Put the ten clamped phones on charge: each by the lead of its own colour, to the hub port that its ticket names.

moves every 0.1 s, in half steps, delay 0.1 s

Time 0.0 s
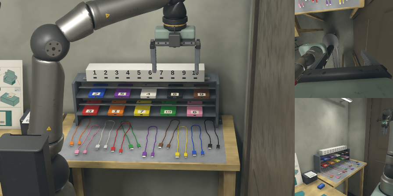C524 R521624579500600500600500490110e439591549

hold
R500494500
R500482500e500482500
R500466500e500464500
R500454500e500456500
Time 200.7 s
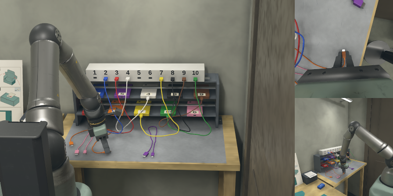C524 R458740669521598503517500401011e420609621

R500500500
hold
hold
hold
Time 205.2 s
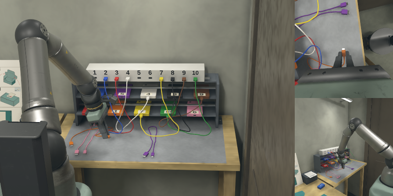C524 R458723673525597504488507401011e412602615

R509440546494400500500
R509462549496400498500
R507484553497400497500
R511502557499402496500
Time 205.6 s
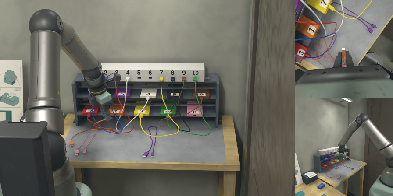C524 R459710683517597517559503419011e427594608

R511524563499412496500
R511542566499426499500
R509550564500446500500
R510548559501464499500
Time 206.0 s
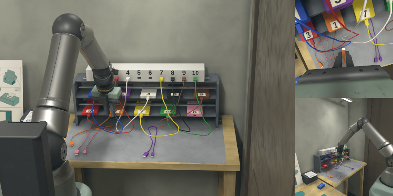C524 R462714696506597523596501473011e443601613

R504536550501482499500
R504522537501494499500
R501510526
R501506516500500500500
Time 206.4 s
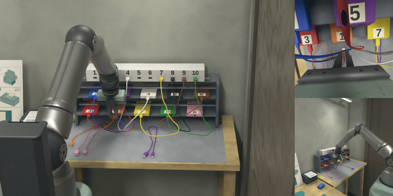C524 R463722707502597524600500490011e449612621

R501504507
hold
hold
R500498503
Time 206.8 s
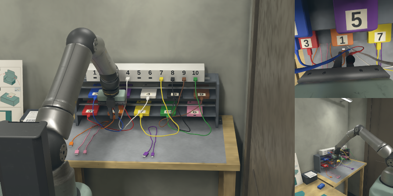C524 R463723710502597524600500490011e449614623

R501498507
R500500508
R501500510
R502500511
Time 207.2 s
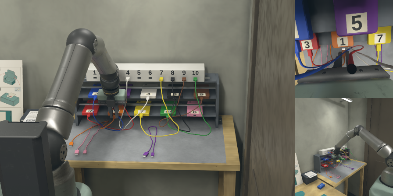C524 R463723711502597524600500490011e449615623

R501500513
R501500516
R502500523
R503500524
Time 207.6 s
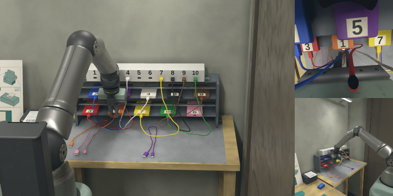C524 R463723712502597523600500490011e449616624

R503500524
hold
R502500520
R501500513
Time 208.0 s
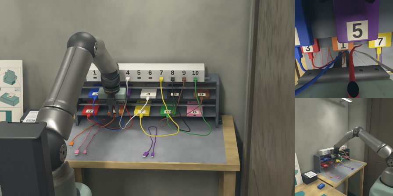C524 R464723713502598522600500490011e449618625

R501500507
R501500504
hold
hold
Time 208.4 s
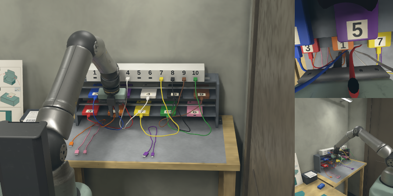C524 R464723713502597524600500490011e449617625

R500500503
R500500500501500499510
R500500500500500500508
R500498500
R500490497
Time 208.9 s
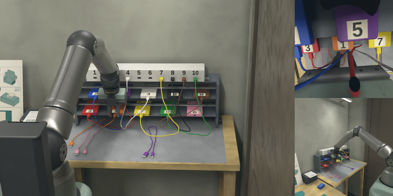C524 R464723713502597524600500490019e448616625

R499480490
R498464477
R498448464
R494436454500496500500
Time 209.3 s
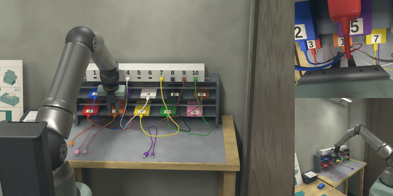C524 R463717710502597524600500490019e448612622

R491434451500490500504
R487444458500470500500
R482460468497446500500
R476476479496424498500
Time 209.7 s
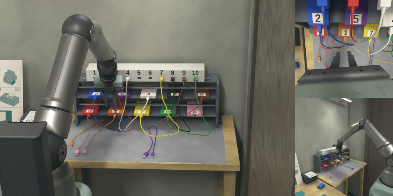C524 R461704700498597524600500507023e449600611

R471486489496408498500
R469488493496402498500
R471490491496400498500
R468492491497400500500
